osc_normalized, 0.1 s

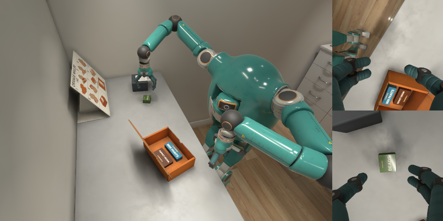R 343 -453 114, 0 0 -100, -80 61 0, 74, tips 0 -46 145, 12 45 147, -12 45 147. L 369 204 149, -1 0 -100, 97 25 -1, 56, tips 0 37 135, 12 -36 136, -12 -36 135. Base. Camera 803 448 831, -42 -61 -68, -83 56 2

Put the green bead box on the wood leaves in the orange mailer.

[0.004, 0.005, -0.137, 0.002, 0.001, 0.016, -0.17, 0.000, 0.000, 0.000, 0.000, 0.000, 0.000, 0.000, 0.000, 0.000, 0.000, 0.000, 0.000, 0.000, 0.000, 0.000, 0.11, 0.000, 0.000, 0.000, 0.000, 0.000, 0.000, 0.000, 0.000, 0.000, 0.000, 0.000, 0.000]
